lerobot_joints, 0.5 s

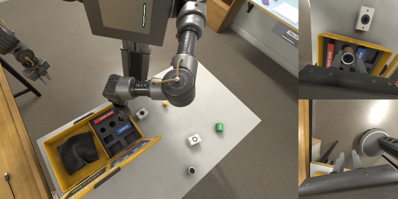R joints 95 71 -124 132 -67 -17 71, 319 -422 148, 0 0 -100, -97 25 0, 24. L joints 83 2 -111 99 -70 -9 142, 423 27 110, -1 0 -100, 70 71 0, 35. Torso joints 846. Camera 720 153 875, -48 0 -88, -15 98 9
{"right_j1.pos": 95.4, "right_j2.pos": 71.3, "right_j3.pos": -123.6, "right_j4.pos": 131.7, "right_j5.pos": -66.5, "right_j6.pos": -17.2, "right_j7.pos": 71.0, "right_grip.pos": 22, "left_j1.pos": 83.5, "left_j2.pos": 2.2, "left_j3.pos": -110.7, "left_j4.pos": 99.3, "left_j5.pos": -70.3, "left_j6.pos": -9.3, "left_j7.pos": 142.2, "left_grip.pos": 32, "t1.pos": 846.2}

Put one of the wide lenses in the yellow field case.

{"right_j1.pos": 95.3, "right_j2.pos": 71.3, "right_j3.pos": -123.6, "right_j4.pos": 131.6, "right_j5.pos": -66.5, "right_j6.pos": -17.2, "right_j7.pos": 70.9, "right_grip.pos": 22, "left_j1.pos": 80.4, "left_j2.pos": 0.3, "left_j3.pos": -112.1, "left_j4.pos": 95.2, "left_j5.pos": -68.7, "left_j6.pos": -11.6, "left_j7.pos": 140.0, "left_grip.pos": 0, "t1.pos": 846.3}
